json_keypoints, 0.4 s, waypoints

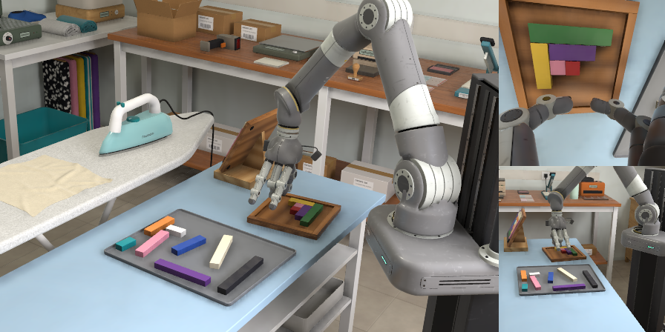R 309 -413 841, 8 12 -99, 53 84 14, 25, tips 0 -26 158, 30 124 157, 0 23 161, -30 125 157. Base. Camera 654 1381 1698, -13 -91 -39, -99 12 5
{"arm": {"points": [299.9, -427.3, 959.5, 297.1, -432.2, 837.6, 321.0, -394.4, 843.9], "thumb": [0.0, -25.6, 157.9], "index": [30.3, 124.4, 157.3], "middle": [0.0, 22.9, 160.6], "ring": [-30.3, 124.8, 156.7]}, "base": [0.0, 0.0, 0.000]}

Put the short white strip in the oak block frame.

{"arm": {"points": [452.5, -364.9, 959.9, 449.8, -369.3, 837.9, 474.5, -332.4, 844.3], "thumb": [0.0, -25.4, 157.9], "index": [30.3, 124.4, 157.4], "middle": [0.0, 23.0, 160.6], "ring": [-30.3, 124.7, 156.9]}, "base": [0.2, 0.0, 0.000]}
